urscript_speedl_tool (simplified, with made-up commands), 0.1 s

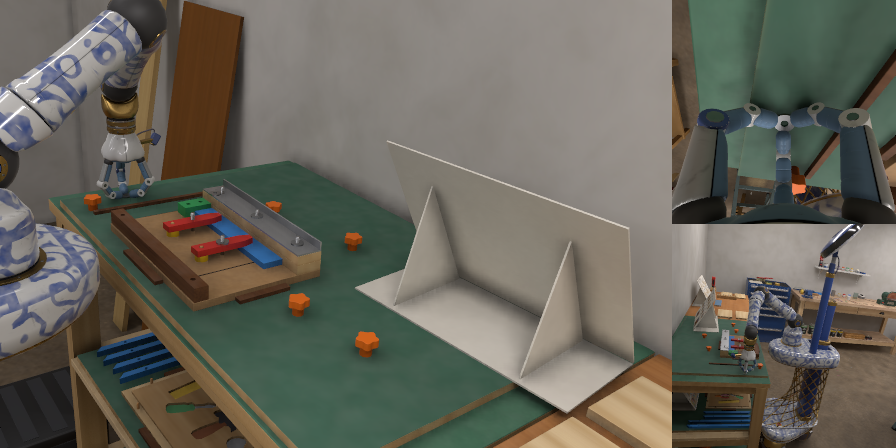R -424 579 1424, 1 100 -1, 42 -2 -91, 18, tips 0 -16 132, 15 8 133, -15 8 132. Base. Camera 593, 3 39 92, 100 -8 0

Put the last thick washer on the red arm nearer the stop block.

speedl(in_tool([0.002, 0.008, -0.139, 0.00, 0.00, 0.00]), a=5)
rq_move(250)
set_thumb([0.000, 0.000, 0.000])
set_index([0.000, 0.000, 0.000])
set_middle([0.000, 0.000, 0.000])
set_base([0.000, 0.000, 0.00])
